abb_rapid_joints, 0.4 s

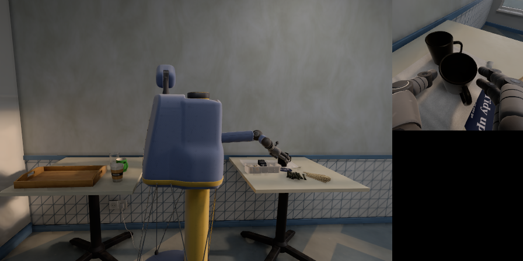R joints -53 47 -133 85 45 -61 -16, -905 -509 66, -70 -36 -62, -46 89 0, 90, tips 0 -57 176, 15 56 178, -15 55 178. Torso joints 584. Camera -34 1252 566, -7 -99 -15, -100 7 2
MoveAbsJ [-53.3,46.7,-132.8,84.6,44.7,-60.9,-15.6], vmax, fine, tool0;
g_MoveTo 90.3;
Set_thumb [0.0,-57.4,176.4];
Set_index [15.2,55.5,178.1];
Set_middle [-15.2,55.4,178.1];
Set_torso [583.9];

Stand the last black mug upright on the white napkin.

MoveAbsJ [-53.6,47.6,-136.0,91.7,59.2,-64.5,-28.0], vmax, fine, tool0;
g_MoveTo 109.8;
Set_thumb [0.0,-66.8,176.4];
Set_index [15.2,65.8,178.2];
Set_middle [-15.2,65.8,178.1];
Set_torso [582.6];
